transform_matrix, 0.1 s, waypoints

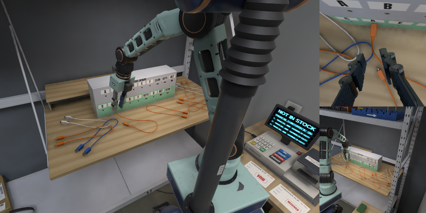R 461 289 98, 21 18 -96, 54 -84 -4, 30. Camera -280 349 583, 78 -29 -56, -33 -94 4
matrix: 0.818 0.536 0.208 0.461 0.506 -0.843 0.180 0.289 0.272 -0.042 -0.961 0.098; gripper: 0.030

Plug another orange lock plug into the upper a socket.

matrix: 0.653 0.731 0.197 0.429 0.688 -0.682 0.247 0.267 0.315 -0.026 -0.949 0.096
